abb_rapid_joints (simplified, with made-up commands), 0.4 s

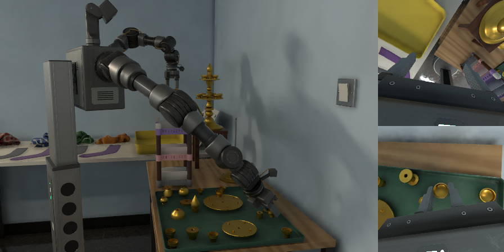R joints 33 67 -84 44 1 22 89, 470 -753 50, 64 -2 -77, -3 -100 0, 32. L joints 124 22 -125 84 -72 33 148, 588 243 438, 0 0 -100, 0 -100 0, 110. Torso joints 844. Base. Camera -354 -1553 545, 50 85 -16, 86 -51 0
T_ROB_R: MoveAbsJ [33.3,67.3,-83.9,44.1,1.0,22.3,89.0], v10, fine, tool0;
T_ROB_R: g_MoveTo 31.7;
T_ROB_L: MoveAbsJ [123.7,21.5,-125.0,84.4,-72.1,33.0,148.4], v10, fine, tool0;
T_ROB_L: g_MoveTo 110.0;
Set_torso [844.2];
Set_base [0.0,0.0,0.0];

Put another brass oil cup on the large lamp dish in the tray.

T_ROB_R: MoveAbsJ [38.8,72.6,-90.6,63.8,1.1,17.3,80.2], v300, fine, tool0;
T_ROB_R: g_MoveTo 0.0;
T_ROB_L: MoveAbsJ [123.7,21.5,-125.0,84.3,-72.1,33.1,148.4], v10, fine, tool0;
